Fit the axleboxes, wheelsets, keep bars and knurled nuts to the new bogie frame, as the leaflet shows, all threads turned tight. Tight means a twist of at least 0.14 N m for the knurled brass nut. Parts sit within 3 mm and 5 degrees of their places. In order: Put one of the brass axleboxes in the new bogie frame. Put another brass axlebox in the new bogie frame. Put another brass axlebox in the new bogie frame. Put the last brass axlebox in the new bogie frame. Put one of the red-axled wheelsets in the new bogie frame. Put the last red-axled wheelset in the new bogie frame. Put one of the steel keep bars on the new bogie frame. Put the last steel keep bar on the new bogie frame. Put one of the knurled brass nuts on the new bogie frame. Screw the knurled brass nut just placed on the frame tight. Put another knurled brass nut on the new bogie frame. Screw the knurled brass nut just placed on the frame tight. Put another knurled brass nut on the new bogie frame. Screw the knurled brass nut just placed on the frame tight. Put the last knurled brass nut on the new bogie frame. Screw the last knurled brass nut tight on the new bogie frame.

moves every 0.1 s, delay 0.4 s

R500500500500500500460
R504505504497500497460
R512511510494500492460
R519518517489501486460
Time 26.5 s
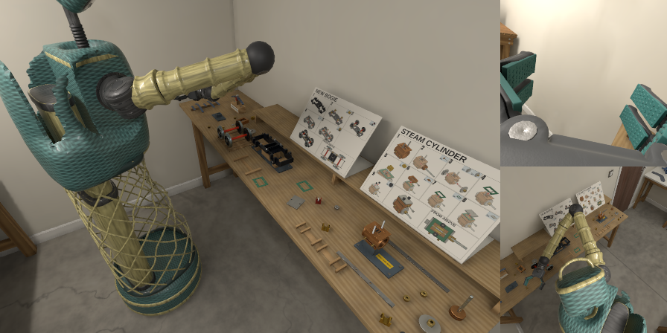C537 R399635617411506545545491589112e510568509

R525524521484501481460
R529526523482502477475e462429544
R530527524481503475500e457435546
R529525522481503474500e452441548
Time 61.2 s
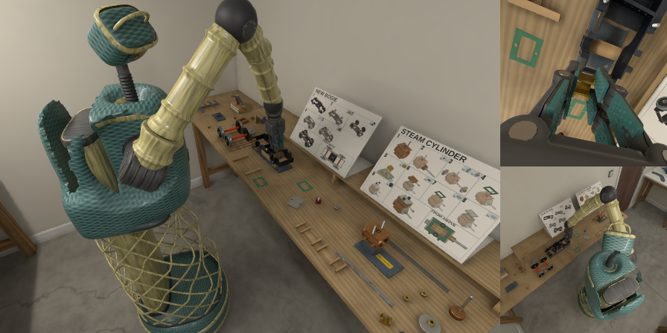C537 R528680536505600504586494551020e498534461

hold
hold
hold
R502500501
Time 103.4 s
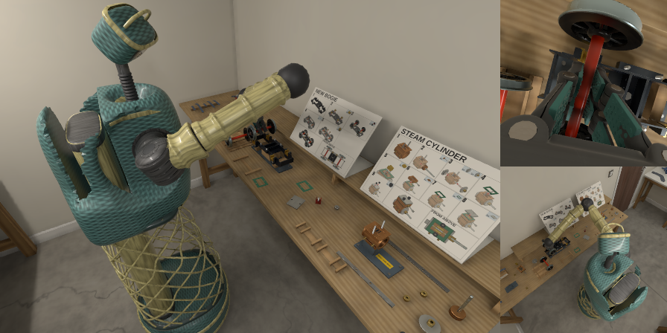C537 R513686588532593517548500413013e538580479

R499514500e504512503
R499515499e502510504
R499513499e501507504
R499511499e501507503
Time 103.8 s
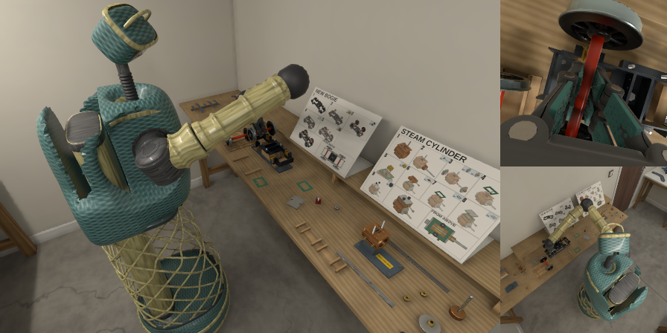C537 R513690588532593517548500413013e539583481

R499509500e501506503
R500509499e501505502
R500506499e501503500
R499504500e500503501
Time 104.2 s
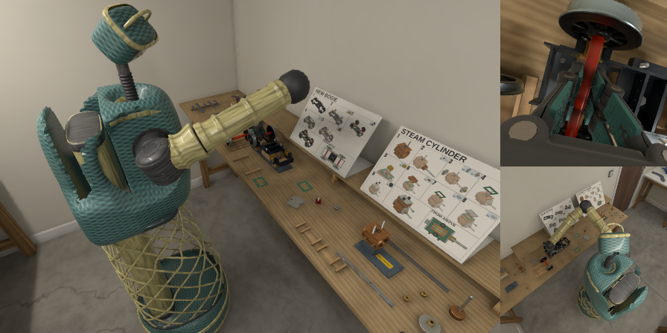C537 R513698588532593517548500413013e540587482

R498502500500500500500e499500502
hold
hold
hold
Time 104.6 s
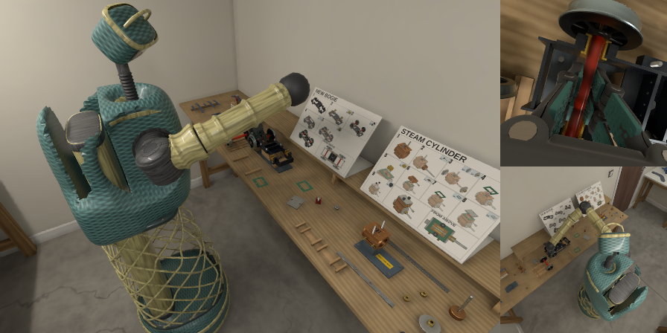C537 R513702588531593517548500413014e540590483

R499504500500500500521
hold
hold
hold
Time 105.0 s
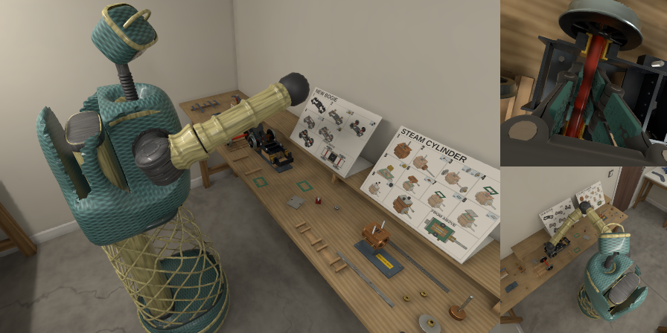C537 R513702588532593517548500412013e540589483

R500499499
hold
hold
hold
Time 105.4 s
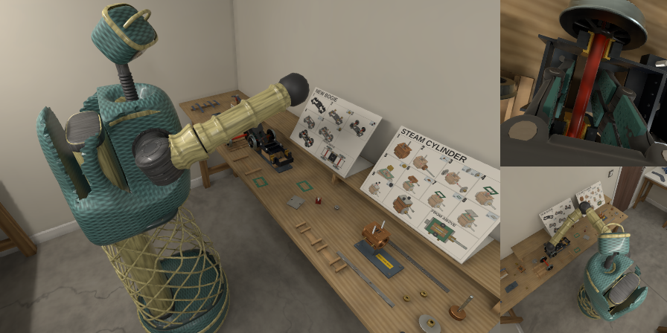C537 R513703588532593517548500413035e540590484

R500488500
R500474500e499486492
R499462501e498480489
R495457502500500501500e495476490
R483457508501500501500e491477498
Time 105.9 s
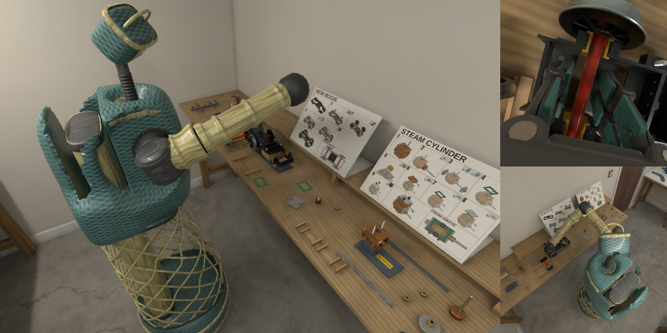C537 R513702588532593517548500412035e539588483

R469465515501499502500e488482509
R459478520e485489522
R454490523500500501500e482494531
R452500524e479499538
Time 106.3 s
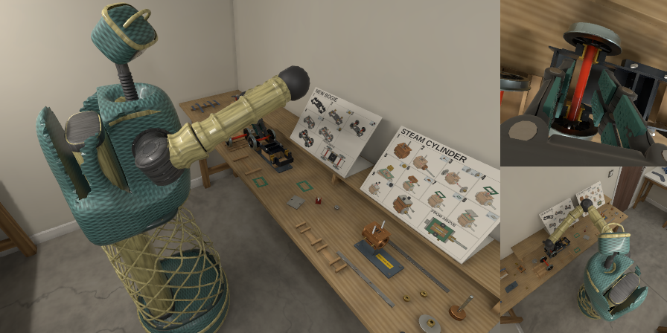C537 R511685588531593518548501413035e537579480

R453507523499500500500e477502540
R461518518499500499500e480509538
R471528513499500499500e485514532
R484529508e491515522
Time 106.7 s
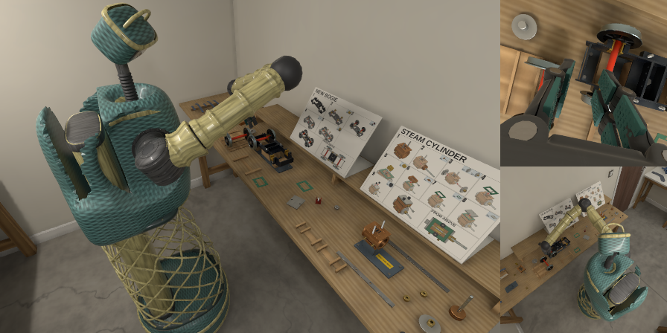C537 R492677597529594519549502413035e529575493

R494524503500499500500e497513512
R499513500e501508504
hold
hold
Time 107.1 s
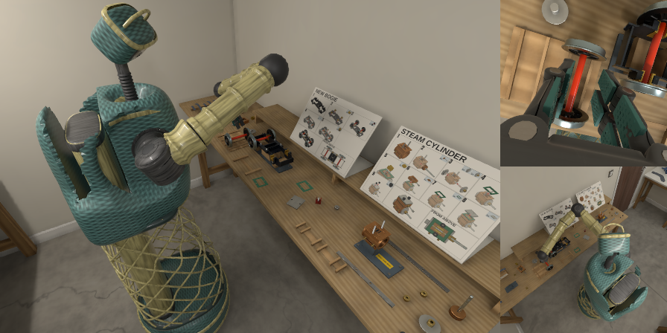C537 R477686604530594517549500413035e522580507

hold
R500508498
R501517497500501500500
R502522496e502512504
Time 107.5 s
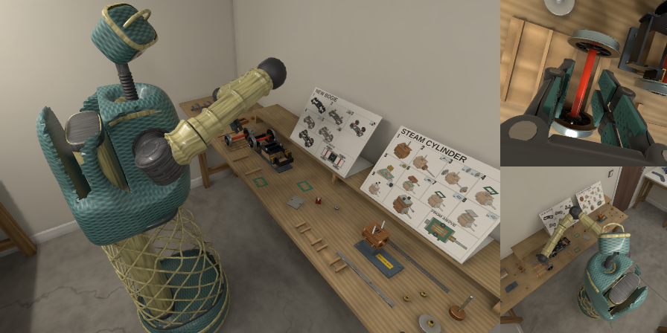C537 R476691604530594517550500413035e522582508

R502523497e503515504
R501521498
R499518499
R499514500
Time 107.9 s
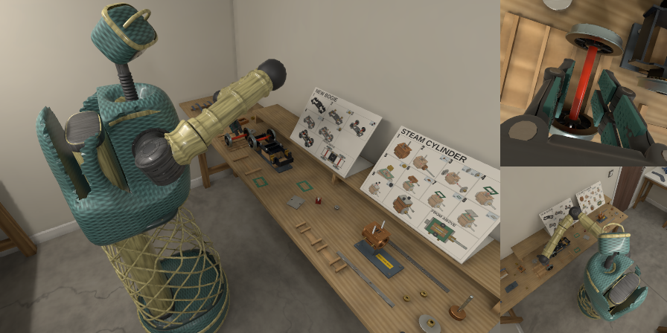C537 R477697603530594517549500413035e522585509

R500511500
hold
R500501499
hold
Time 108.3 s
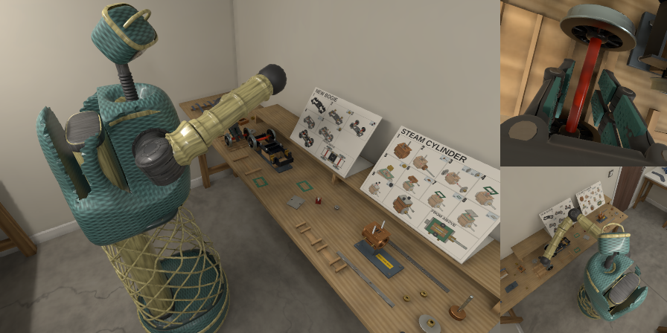C537 R477705603530594517549500413035e522590511

hold
R500500501500500500466
hold
R499500500
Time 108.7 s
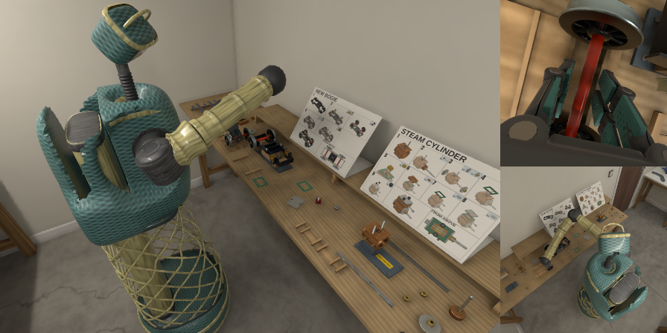C537 R477707603530594517549500413035e522590512

hold
hold
hold
R499489500e502497496
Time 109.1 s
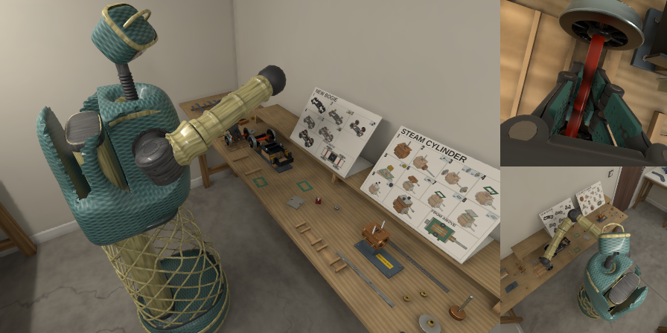C537 R477707603530594517549500413013e522590512

R499477500e502489492
R500463500e500478489
R500452499e500474486
R503447495e501472482
R508449492500501500500e503471477
R516455484e508474470
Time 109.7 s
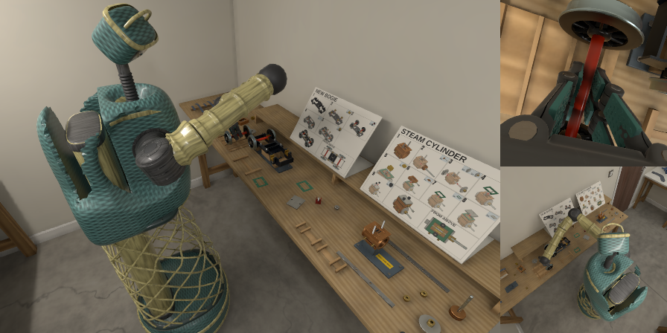C537 R477699603530594517549500413013e522586509

R524462476e513478463
R530472470e516483458
R534480466e518488455
R536487464e518493454
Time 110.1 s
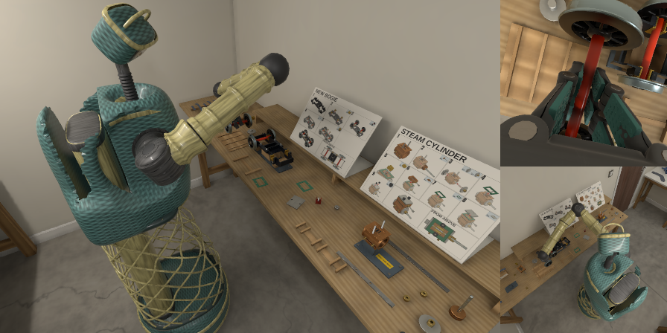C537 R481678599530594517548500412013e525574499

R536492463e517496454
R536496463500500499500e516498454
R537497463e514499454
R536497463e513500453
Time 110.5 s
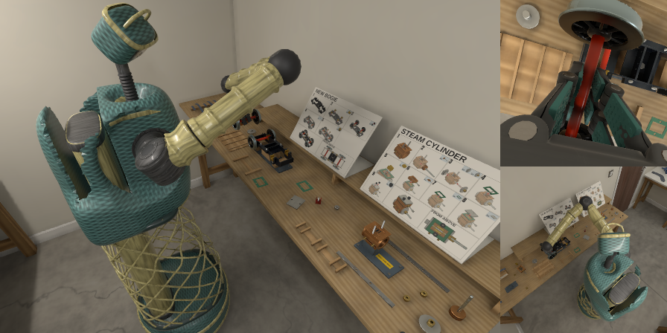C537 R495669585530594517549500413013e533569479

R536497463e511502453
R536498463e509503453
R535500463e508506453
R533506465e507508457
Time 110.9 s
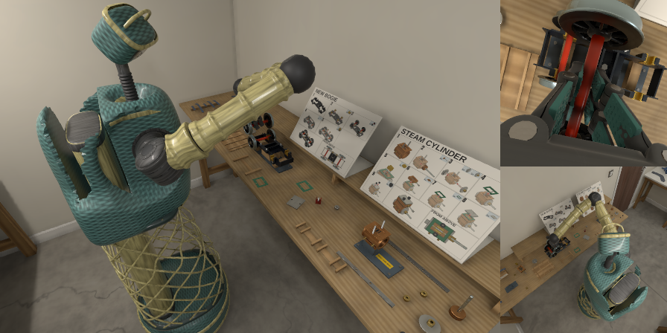C537 R512669569530594517549500413013e540569458

R531514467e506511463
R523523476e507515476
R514529485e507517490
R506528493e506515499
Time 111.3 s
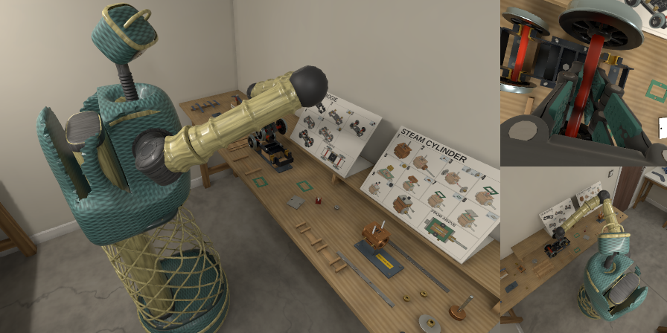C537 R528671553531594518549500413013e545572437

R500521498e504512504
R498509500
hold
R498497500
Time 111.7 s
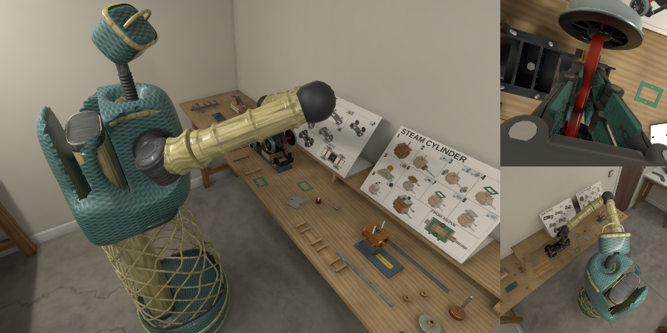C537 R536683545531594517549500413013e548580430

hold
hold
hold
R499499501500500499500
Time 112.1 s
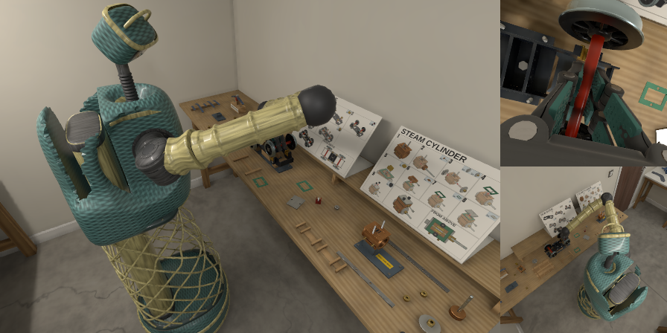C537 R536686545531594517548500413013e549581431

R500501502
R500506501
R500511500
R499514500
R499514500e504511504
R499513499
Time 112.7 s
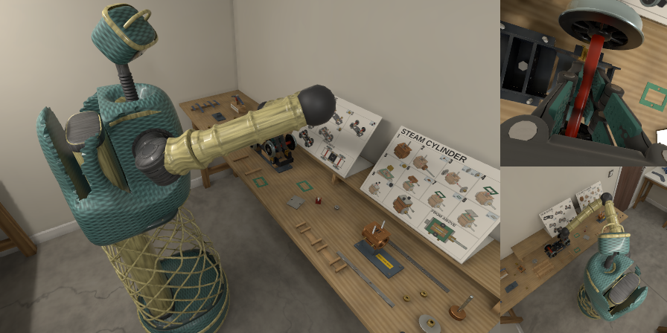C537 R536688546531593517548500413013e549582433

R499511498
R499509499
R499508500
R499507500
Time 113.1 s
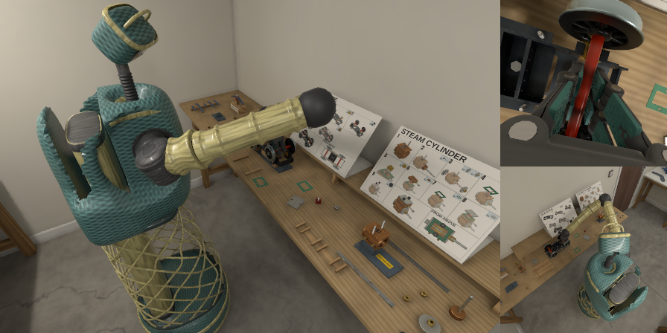C537 R536695546531593517549500413013e551587435

R499504500
R499500500
R499498500
hold
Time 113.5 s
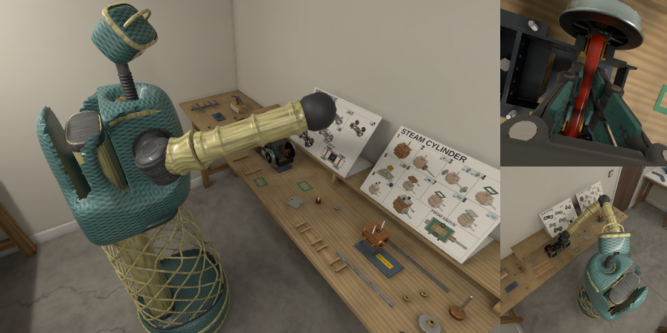C537 R536700546531593517548500412013e551589436

hold
R499500501501500499521
hold
R499500500500500500500
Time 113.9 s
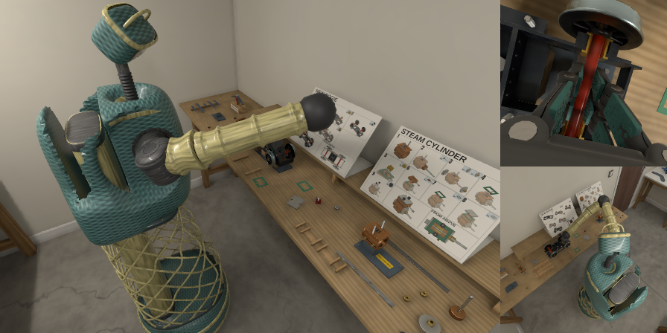C537 R536702546531594517548500413013e551589436

hold
R501501499
hold
hold
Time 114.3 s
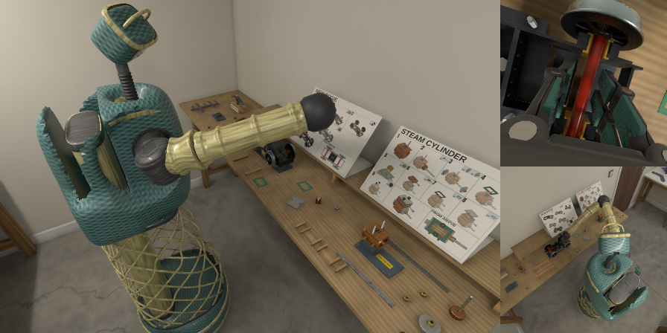C537 R536702546531593518549500413035e551589437

hold
hold
R499490500e499497496
R499480500e497491493
R500471500e495485492
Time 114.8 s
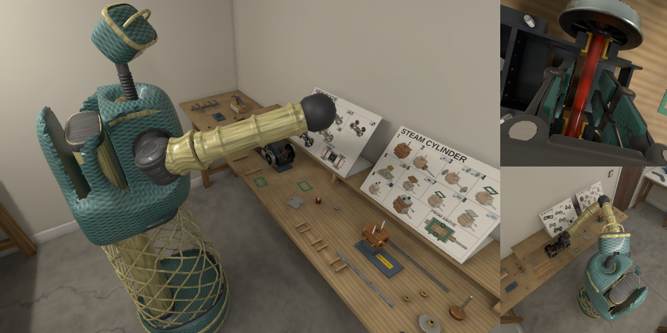C537 R536702546531593518549500413035e551589436

R499466501500500501500e494482490
R499461501499500504500e493481487
R499458501498500508500e493482485
R499458501499500509500e494486484
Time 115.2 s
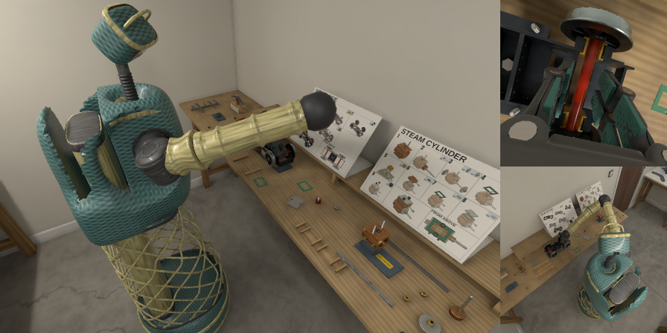C537 R536694546531593518549500413035e550586434

R499461501499499509500e495489485
R500467500499499507500e496492488
R500474500499500505500e497494492
R499485500499500503500
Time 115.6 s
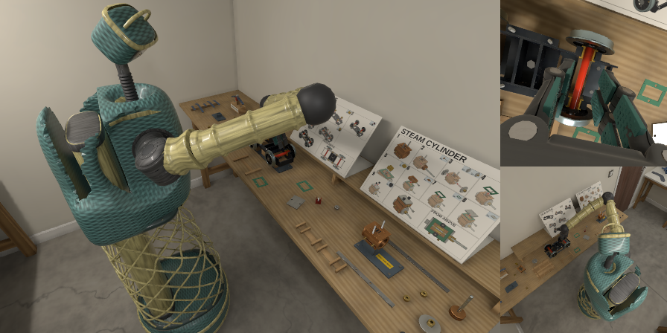C537 R536676546523596516549504413035e547578427

hold
hold
hold
hold
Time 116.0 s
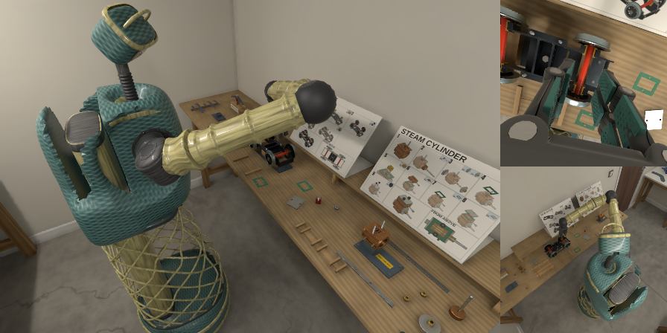C537 R535665546515598515549506413035e546575423

hold
R500500501
hold
R499500501
R499500501
hold
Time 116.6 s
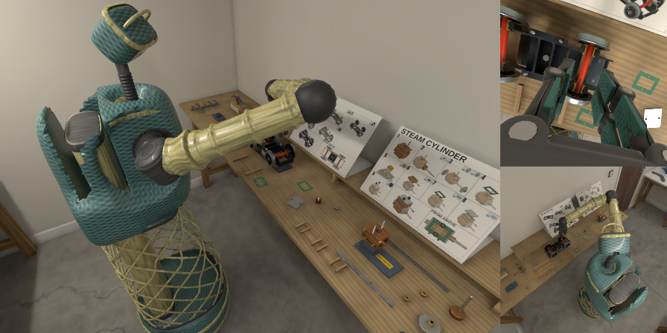C537 R536665546515598515549506413035e546575423

hold
R500500500 B500500496
B500500482
R500500498 B500500464
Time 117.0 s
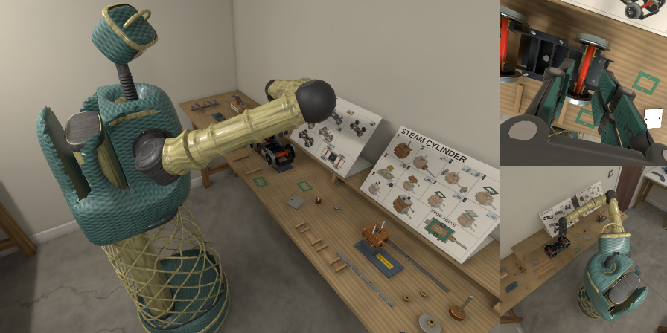C537 R535665546515598515549506413035e546575424

B500500451
R500499497 B500500446
B500500450
B500500462
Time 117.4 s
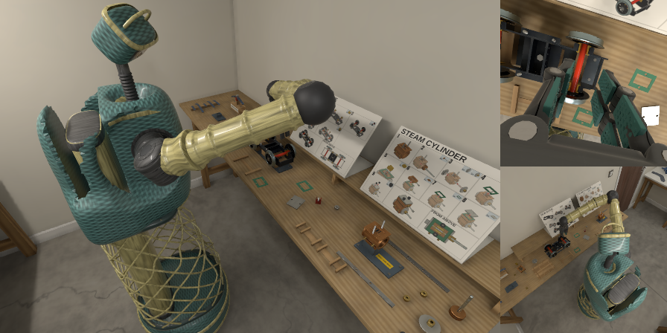C537 R540665538516598514544506410035e543575415

B500500480
R500500503
hold
hold
